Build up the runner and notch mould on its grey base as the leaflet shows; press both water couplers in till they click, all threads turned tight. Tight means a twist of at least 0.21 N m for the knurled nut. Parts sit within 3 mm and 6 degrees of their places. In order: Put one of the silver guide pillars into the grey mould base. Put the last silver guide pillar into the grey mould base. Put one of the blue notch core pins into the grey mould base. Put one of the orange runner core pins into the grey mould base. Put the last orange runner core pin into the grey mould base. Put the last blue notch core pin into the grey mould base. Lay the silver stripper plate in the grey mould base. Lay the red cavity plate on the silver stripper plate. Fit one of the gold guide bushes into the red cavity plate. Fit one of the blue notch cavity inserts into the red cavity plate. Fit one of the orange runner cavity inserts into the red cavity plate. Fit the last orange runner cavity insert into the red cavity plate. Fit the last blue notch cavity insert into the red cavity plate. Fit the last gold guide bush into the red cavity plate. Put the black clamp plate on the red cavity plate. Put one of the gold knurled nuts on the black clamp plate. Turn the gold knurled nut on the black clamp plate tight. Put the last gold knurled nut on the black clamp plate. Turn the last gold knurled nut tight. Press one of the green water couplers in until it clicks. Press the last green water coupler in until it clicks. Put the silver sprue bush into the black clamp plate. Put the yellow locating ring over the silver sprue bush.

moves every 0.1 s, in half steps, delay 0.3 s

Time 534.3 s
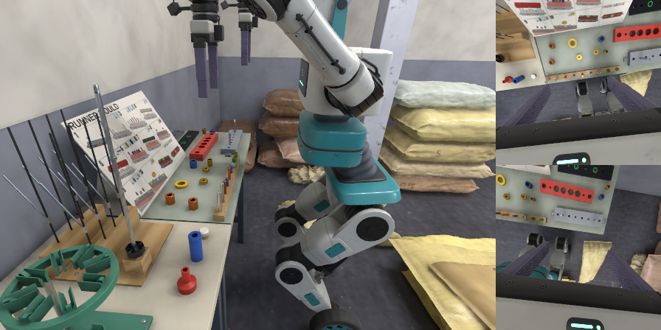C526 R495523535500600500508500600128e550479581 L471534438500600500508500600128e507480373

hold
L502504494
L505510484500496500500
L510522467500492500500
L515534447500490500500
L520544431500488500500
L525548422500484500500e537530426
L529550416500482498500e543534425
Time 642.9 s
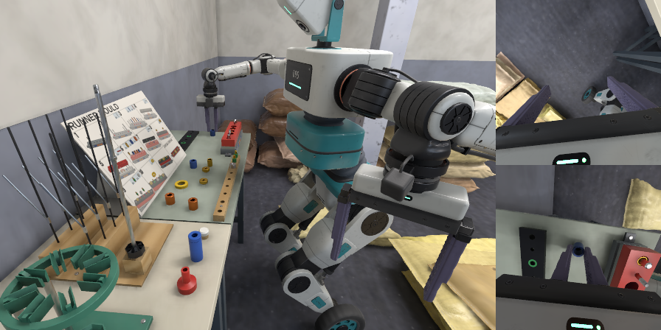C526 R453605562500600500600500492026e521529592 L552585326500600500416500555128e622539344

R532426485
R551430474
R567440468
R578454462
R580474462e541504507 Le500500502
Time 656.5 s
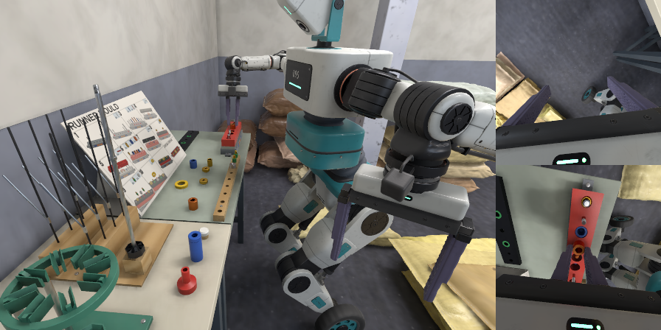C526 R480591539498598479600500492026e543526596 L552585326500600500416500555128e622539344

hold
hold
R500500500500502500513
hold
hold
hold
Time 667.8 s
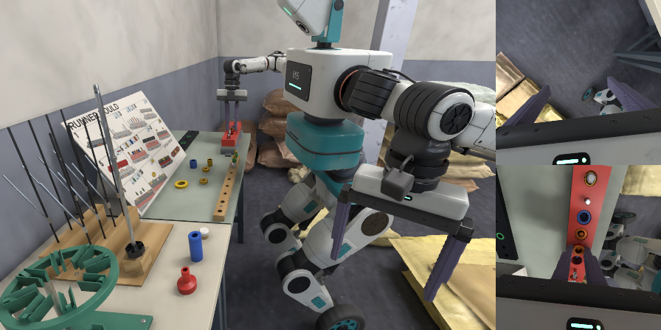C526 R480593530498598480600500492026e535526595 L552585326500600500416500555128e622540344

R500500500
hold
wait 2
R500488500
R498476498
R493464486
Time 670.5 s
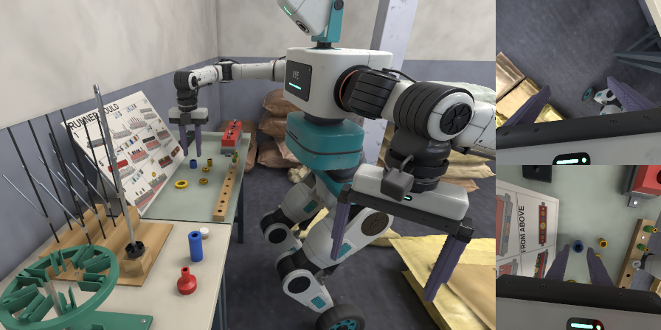C526 R447600472501600500600499492039e472532542 L552585326500600500416500555128e622539344

hold
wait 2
R500506500
R500512500
R500518498
R500520498
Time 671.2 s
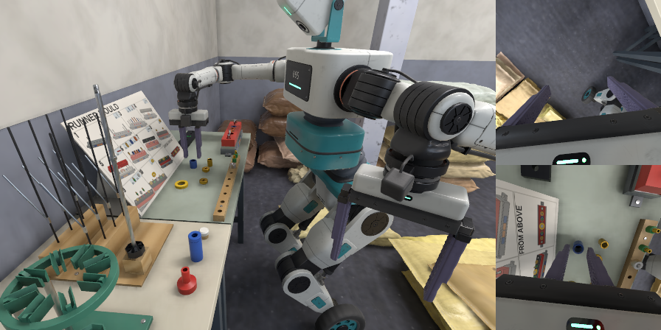C526 R447601472500600500600500492039e472533542 L552585326500600500416500555128e623539344

R500516500
R500510500
hold
hold
hold
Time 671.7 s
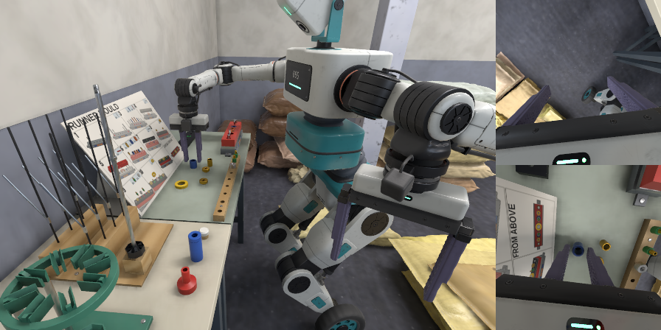C526 R447605471501600500600499492039e472535542 L552585326500600500416500555128e623539344

R500500500500500500461
hold
hold
hold
hold
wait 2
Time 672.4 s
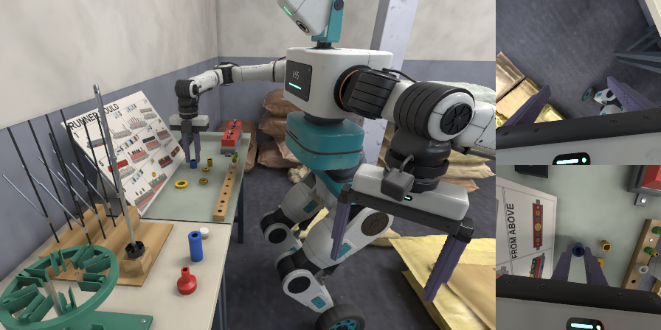C526 R447605471501600500600499492026e472535542 L552585326500600500416500555128e623539344

hold
R500490500
R500476500
R500452502
R503436505e499462504
R509436514
R517444526
R527458543
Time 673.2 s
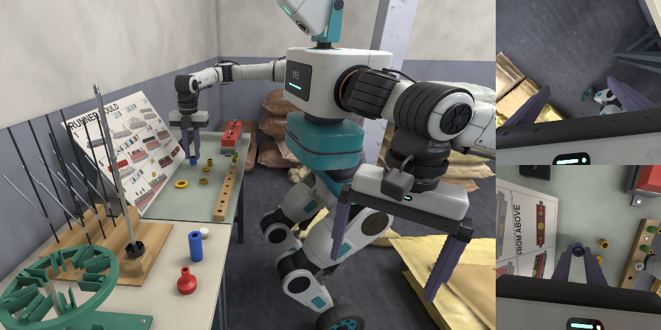C526 R447600471500600500600500492026e472532542 L552585326500600500416500555128e623539344

R538468560
R546474571
R550476579
R552478581
R552478581
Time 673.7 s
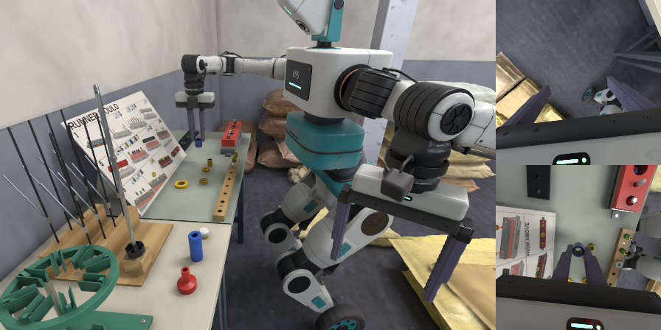C526 R453586481500600500600500492026e476525552 L552585326500600500416500555128e623538344

R553480583
R551482583
R550484579
R546488571
R537500555
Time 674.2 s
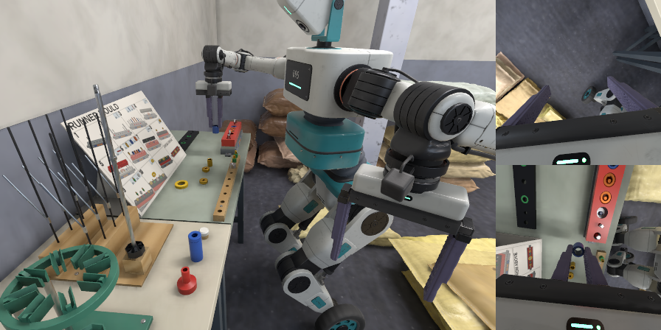C526 R467580503500600499600500492026e491524574 L552585326500600500416500555128e623538344

R526514541
R515532526
R507544514
R503540505
R502526500
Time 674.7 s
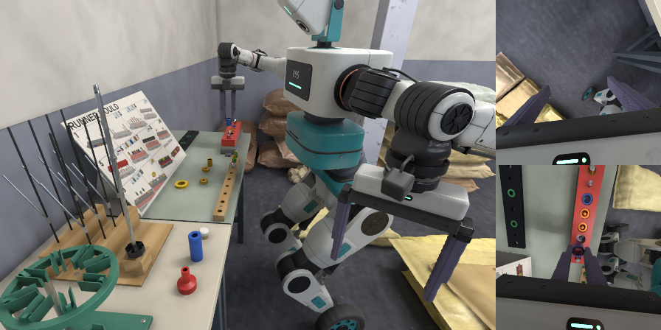C526 R478579521500600500600500492026e510525587 L552585326500600500416500555128e623538344

R500512500
hold
hold
hold
R500500500
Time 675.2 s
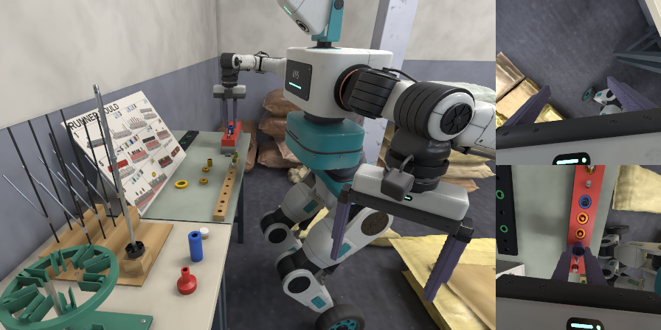C526 R479587522500600500600500492026e513527589 L552585326500600500416500555128e623538344

R500502500
R500510500
R500516500500500502500
R500512500
hold
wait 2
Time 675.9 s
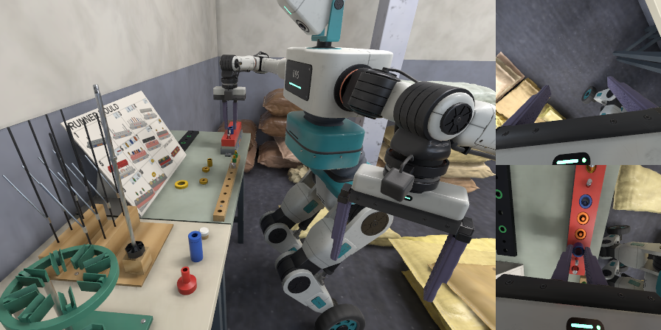C526 R479590522500600500600500492026e513527589 L552585326500600500416500555128e623538344

R500508500
R500514500
R500516500
R500514500
hold
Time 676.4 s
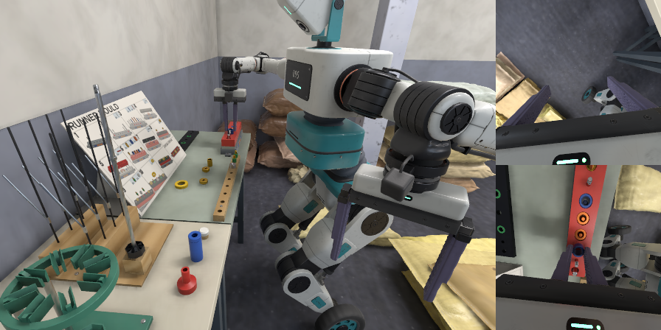C526 R479591522500600500600500492026e514528589 L552585326500600500416500555128e623538344

hold
hold
R500500500500500500513
hold
hold
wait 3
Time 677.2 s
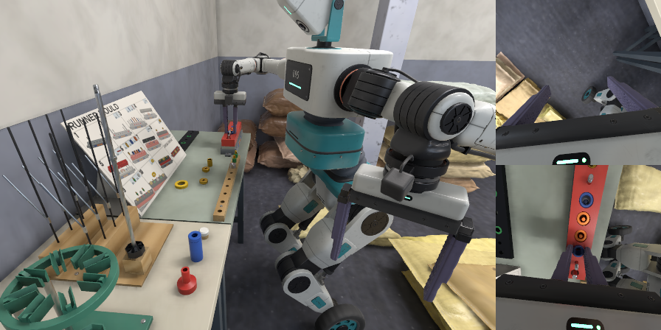C526 R479594522500600500600500492026e514528589 L552585326500600500416500555128e623538344

hold
hold
R500488500
R499474496
R494460482
R487452466e454484476 Le500500500
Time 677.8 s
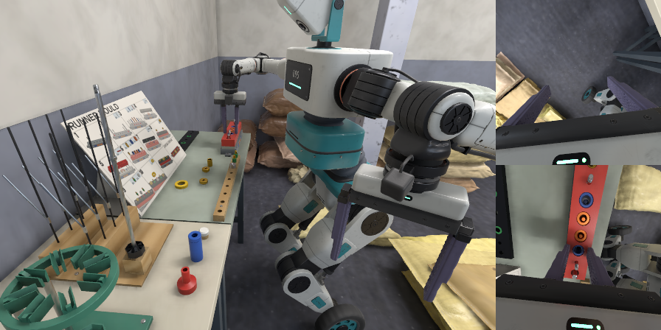C526 R479593522500600500600500492039e514528589 L552585326500600500416500555128e623538344

R478458440
R471468420
R465484406
R464496402
R464512404500500500500
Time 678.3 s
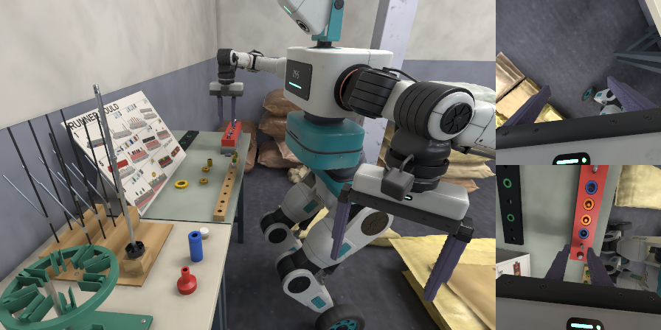C526 R475583512499600500600501492039e504525584 L552585326500600500416500555128e623538344

R465526406
R468540413e449510423
R472550424e461514434 Le498508500
R479560446
R488564469
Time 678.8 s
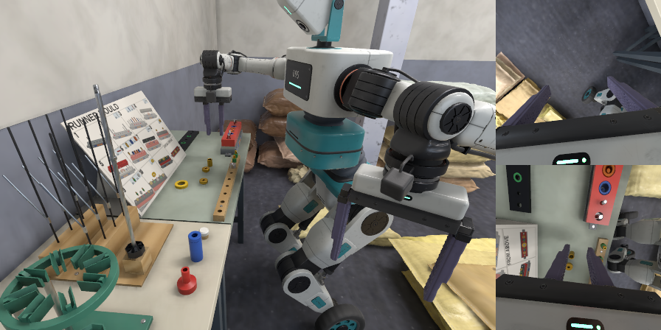C526 R466585486501600501600499492039e481525561 L552585326500600500416500555128e623538344

R494550489
R498532498
R500516502
R500506502
hold
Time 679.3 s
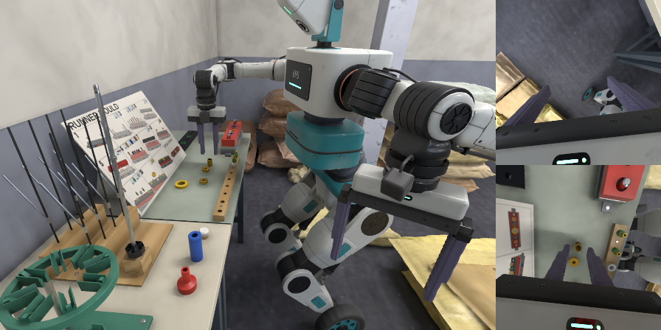C526 R462599475500600501600500492039e475531549 L552585326500600500416500555128e622539344

hold
R499504496
R499510494
R499518496
R500520498
R500516498
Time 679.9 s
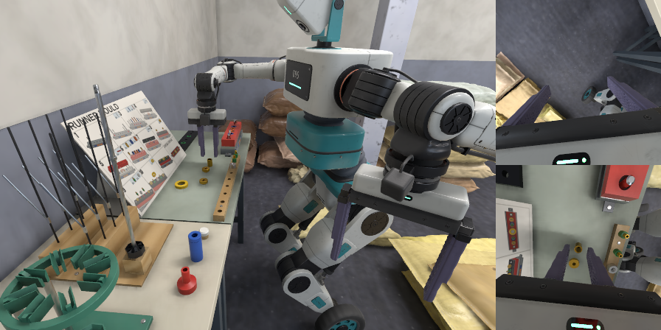C526 R462601475500600500600500492039e475532549 L552585326500600500416500555128e622539344

R500510500
hold
R500502500
hold
hold
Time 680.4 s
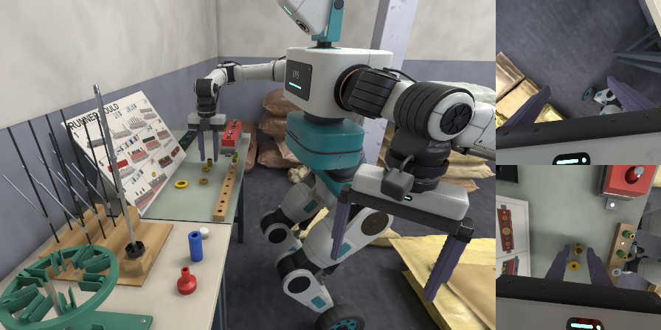C526 R462605474500600500600500492039e475534548 L552585326500600500416500555128e622539344

R500500500500500500461
hold
hold
hold
hold
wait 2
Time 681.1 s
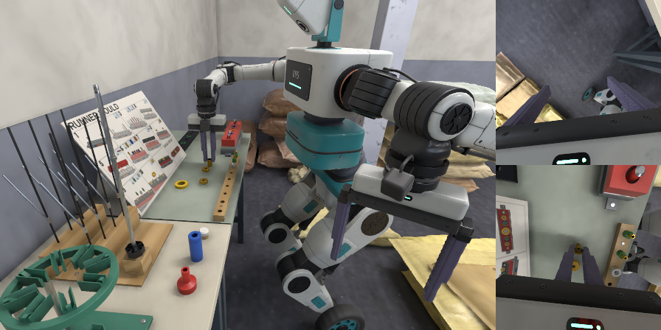C526 R462605474500600500600500492018e475534548 L552585326500600500416500555128e622539344

hold
R500488500
R502474500
R503452505
R504434509
R511422525
R520420539
R527428555
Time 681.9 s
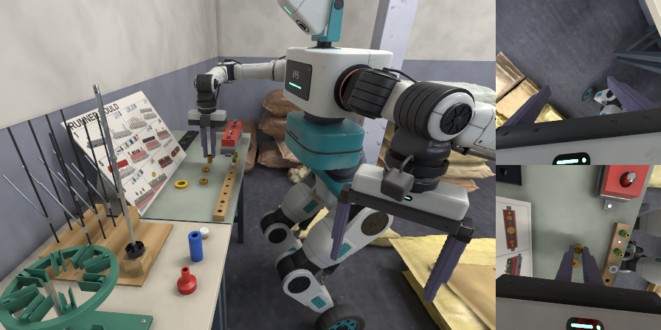C526 R462600475500600500600500492018e475532549 L552585326500600500416500555128e622539344

R534440569
R538454578e547478568
R539468582e556484572
R537486576
R533502565
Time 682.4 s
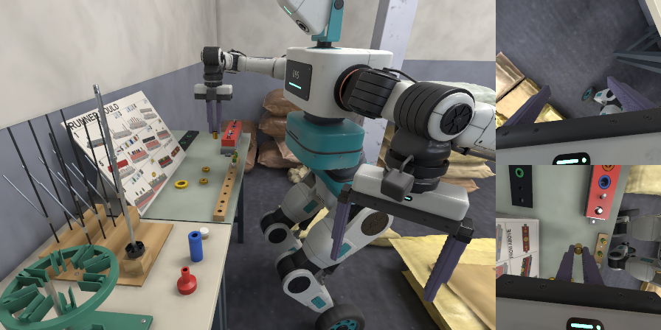C526 R468580487499600499600501492018e481524561 L552585326500600500416500555128e622539344

R523522546
R512536527
R506534511
R503526505
R500514500
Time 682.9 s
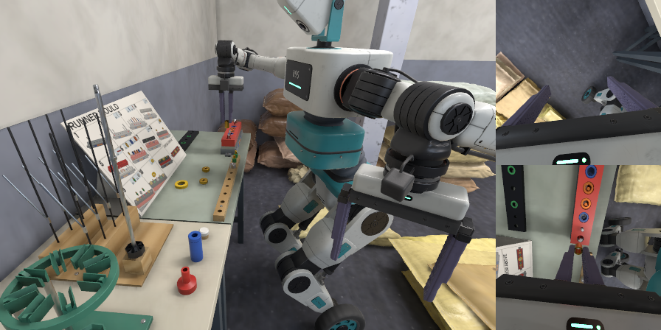C526 R477577506499600500600501492018e495523578 L552585326500600500416500555128e622539344

hold
hold
hold
R500500500
R500504500
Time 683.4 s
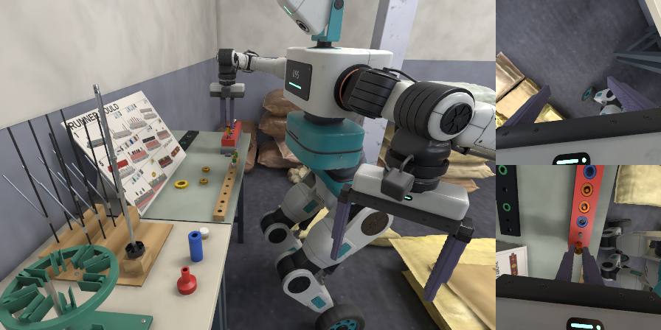C526 R478583507500600500600500492018e497525579 L552585326500600500416500555128e622539344

R502512500
R502516500
R500510500
hold
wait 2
R500514502
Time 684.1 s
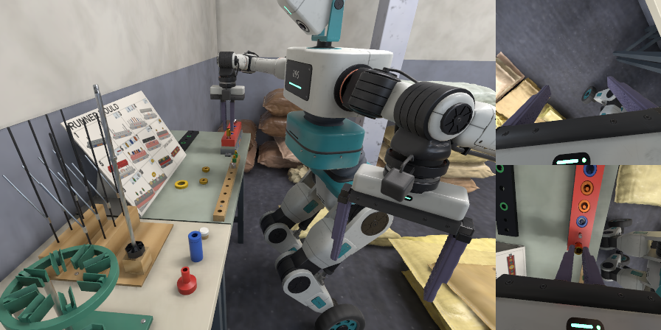C526 R478586507500600500600500492018e497526579 L552585326500600500416500555128e622539344

R500526502
R500528502
R500526502
R500522502
R500516502
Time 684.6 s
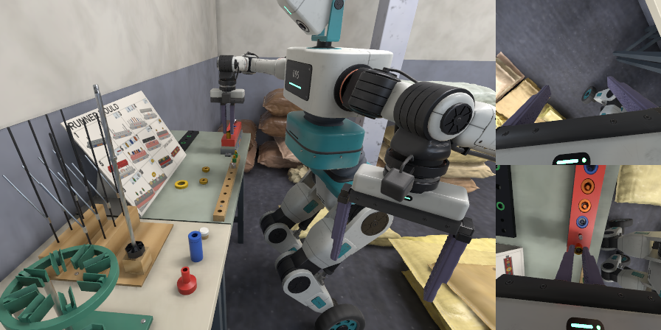C526 R478589507500600500600500492018e498527579 L552585326500600500416500555128e622539344

R500510502
hold
R500500502
hold
R500500502500500500513
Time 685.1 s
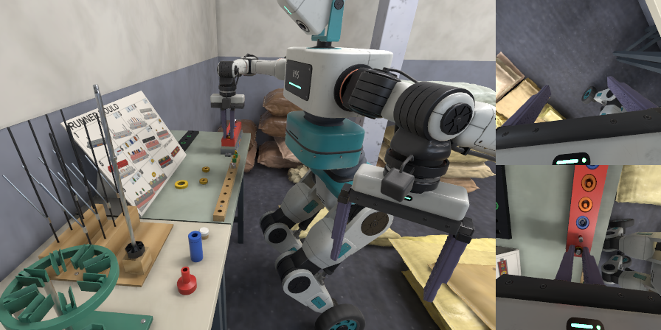C526 R478594507500600500600500492018e498529580 L552585326500600500416500555128e622539344

hold
hold
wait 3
R500486500500500500537
R496472501
R484456509
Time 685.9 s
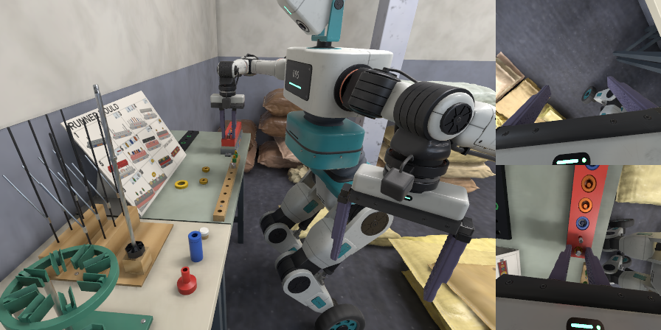C526 R478594507500600500600500492031e498529580 L552585326500600500416500555128e622539344

R469446520
R443450535
R425462545e504486501
R413478552e500488498
R410492556502500500500
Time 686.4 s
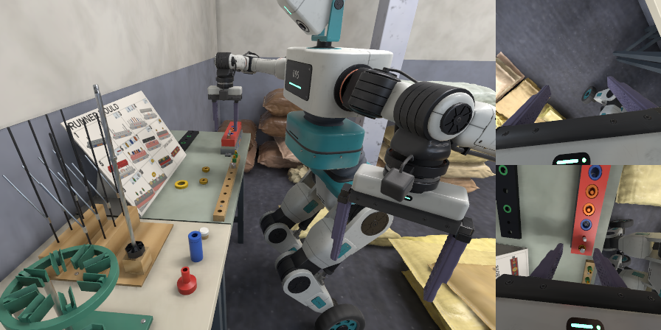C526 R474585509500600499600500492068e499527580 L552585326500600500416500555128e622539344

R408506556
R406518555
R410530554
R415540553
R420554548
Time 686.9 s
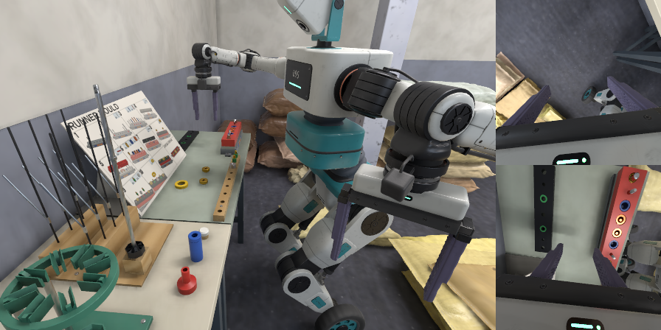C526 R451579523501600499600499492068e498525580 L552585326500600500416500555128e622539344

R432568540
R453576527
R472576514
R487558505
R495536503
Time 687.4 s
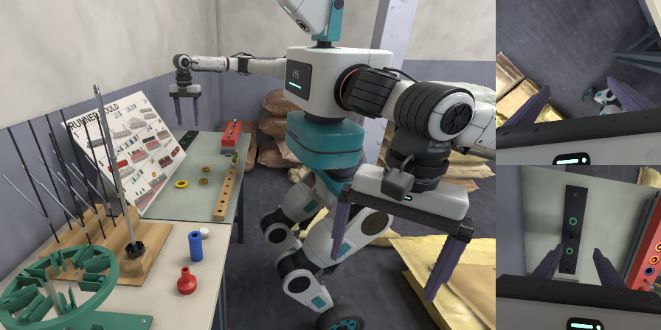C526 R429592537501600499600499492068e493529575 L552585326500600500416500555128e622539344

R500518500
hold
hold
hold
R500506500
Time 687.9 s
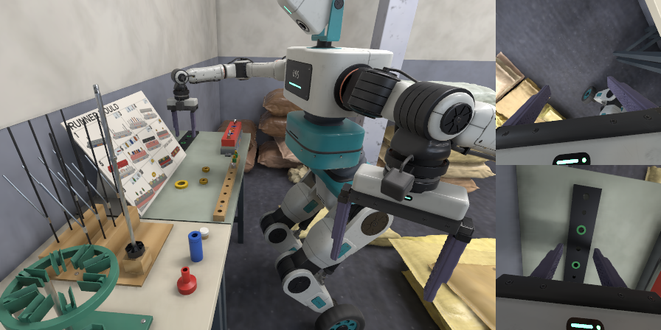C526 R425605539500600500600500492068e491533573 L552585326500600500416500555128e622539344

R500514500
R500520500
R500522500
R500518500
R500514500
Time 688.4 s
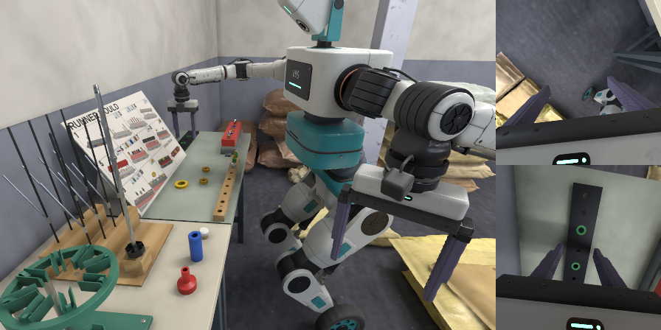C526 R425607539500600500600500492068e491533574 L552585326500600500416500555128e622539344

hold
R500502500
hold
hold
R500500500500500500460
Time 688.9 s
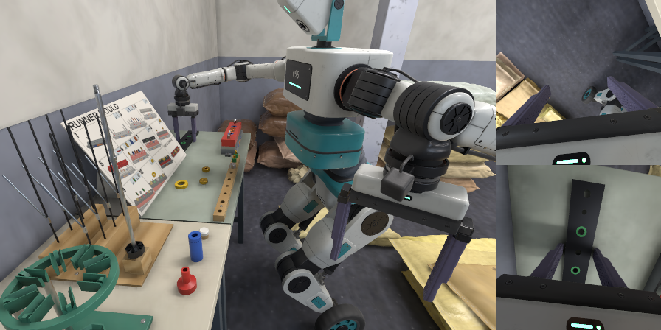C526 R425611539500600500600500492068e491535573 L552585326500600500416500555128e622539344

R500500500500500500460
R500500500500500500460
R500500500500500500460
R500500500500500500490
R500500500500500500490
R500500500500500500490
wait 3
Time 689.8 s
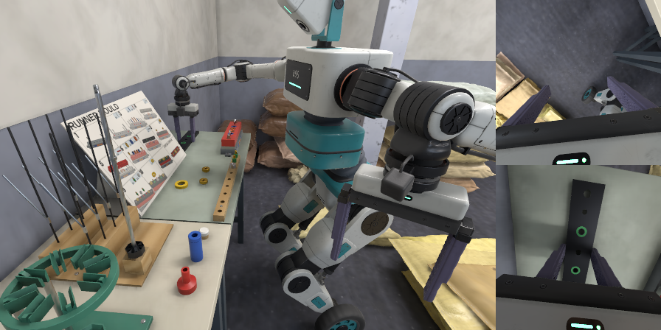C526 R425611539500600500600500492056e491535573 L552585326500600500416500555128e622539344

hold
R500496500
R500490500
R500482500
R500474500
R498468498
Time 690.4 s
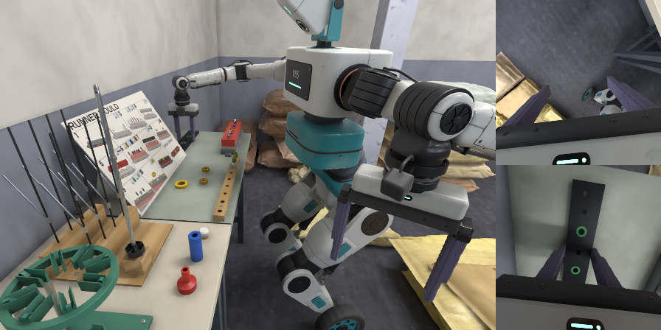C526 R425611539500600500600500492056e491535573 L552585326500600500416500555128e622539344

R498472498
R498474500
R500480500e496486499
hold
hold
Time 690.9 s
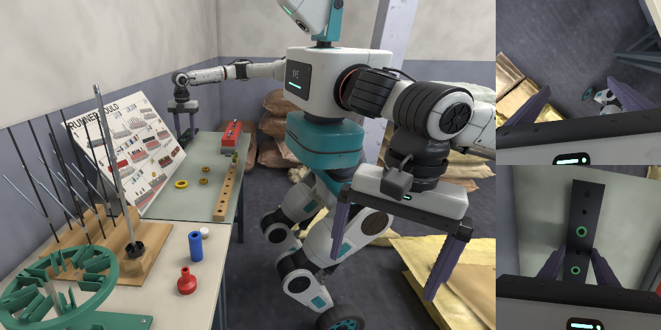C526 R425607539500600500600500492056e491534574 L552585326500600500416500555128e622539344

R504484499
R513478499
R529472500
R546470498
R564464498
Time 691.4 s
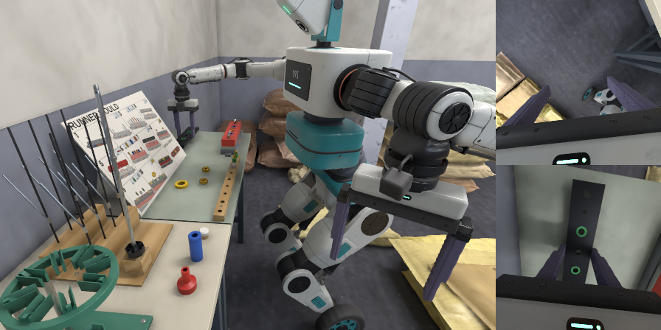C526 R426605539500600500600500492056e492532574 L552585326500600500416500555128e622539344

R579456495
R589452495
R596450492
R600450493498500498500
R598450493
